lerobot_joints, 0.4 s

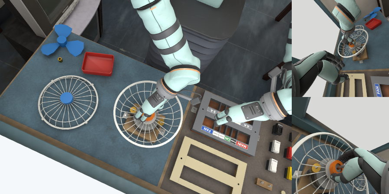R joints 107 14 -122 83 95 -75 154, 513 -15 137, 0 -1 -100, 85 -53 0, 35, tips 13 16 104, 20 63 105, 5 64 105. L joints 34 30 -5 111 97 -119 25, 475 185 244, 0 -1 -100, -61 79 -1, 21, tips 12 -23 104, 20 -56 106, 5 -56 105. Torso joints 297. Base. Camera 714 -15 756, -38 -5 -93, -38 92 11
{"right_j1.pos": 107.4, "right_j2.pos": 13.6, "right_j3.pos": -121.8, "right_j4.pos": 83.1, "right_j5.pos": 95.4, "right_j6.pos": -74.9, "right_j7.pos": 153.6, "right_grip.pos": 44, "right_thumb_x.pos": 13.0, "right_thumb_y.pos": 15.6, "right_thumb_z.pos": 104.1, "right_index_x.pos": 20.2, "right_index_y.pos": 62.7, "right_index_z.pos": 104.9, "right_middle_x.pos": 5.4, "right_middle_y.pos": 64.0, "right_middle_z.pos": 104.9, "left_j1.pos": 34.5, "left_j2.pos": 29.8, "left_j3.pos": -4.6, "left_j4.pos": 110.7, "left_j5.pos": 96.6, "left_j6.pos": -119.5, "left_j7.pos": 24.8, "left_grip.pos": 26, "left_thumb_x.pos": 12.1, "left_thumb_y.pos": -22.6, "left_thumb_z.pos": 104.3, "left_index_x.pos": 19.9, "left_index_y.pos": -56.3, "left_index_z.pos": 105.5, "left_middle_x.pos": 5.4, "left_middle_y.pos": -56.5, "left_middle_z.pos": 105.2, "t1.pos": 296.7, "forward.pos": 0.0, "left.pos": 0.0, "turn_left.pos": 0.0}

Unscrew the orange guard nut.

{"right_j1.pos": 104.3, "right_j2.pos": 27.9, "right_j3.pos": -121.6, "right_j4.pos": 94.7, "right_j5.pos": 57.5, "right_j6.pos": -44.2, "right_j7.pos": 116.7, "right_grip.pos": 25, "right_thumb_x.pos": 15.0, "right_thumb_y.pos": 46.7, "right_thumb_z.pos": 94.1, "right_index_x.pos": 18.7, "right_index_y.pos": 48.7, "right_index_z.pos": 101.9, "right_middle_x.pos": 4.4, "right_middle_y.pos": 49.5, "right_middle_z.pos": 99.9, "left_j1.pos": 34.4, "left_j2.pos": 29.7, "left_j3.pos": -4.5, "left_j4.pos": 110.5, "left_j5.pos": 96.5, "left_j6.pos": -119.4, "left_j7.pos": 24.5, "left_grip.pos": 27, "left_thumb_x.pos": 12.2, "left_thumb_y.pos": -22.2, "left_thumb_z.pos": 104.4, "left_index_x.pos": 19.9, "left_index_y.pos": -56.5, "left_index_z.pos": 105.6, "left_middle_x.pos": 5.5, "left_middle_y.pos": -56.7, "left_middle_z.pos": 105.3, "t1.pos": 297.3, "forward.pos": -0.1, "left.pos": -0.1, "turn_left.pos": 0.0}
